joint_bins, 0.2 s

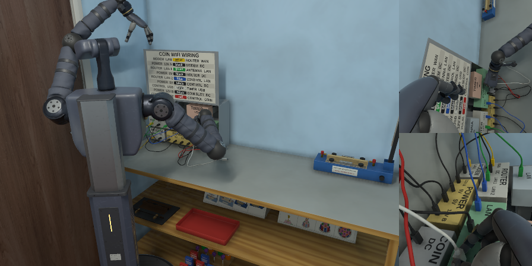R joints 4 45 3 107 54 -52 -66, 563 -391 899, 60 -35 -71, 51 86 0, 2, tips 19 35 124, 16 59 125, 7 45 63, -10 43 56, -22 42 50. L joints 143 -3 -85 42 -47 96 156, 421 -91 1451, 16 16 -97, -13 98 14, 96, tips 15 12 123, 21 -106 124, 4 -106 125, -13 -107 122, -28 -104 102. Torso joints 701. Base. Camera -1350 -373 1599, 94 -1 -35, -2 -100 -3

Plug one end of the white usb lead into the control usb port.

130 128 127 125 129 128 126 0 128 128 128 128 128 128 128 128 128 128 128 128 128 128 128 128 126 128 125 128 129 127 255 128 128 128 128 128 128 128 128 128 128 128 128 128 128 128 128 128 128 128
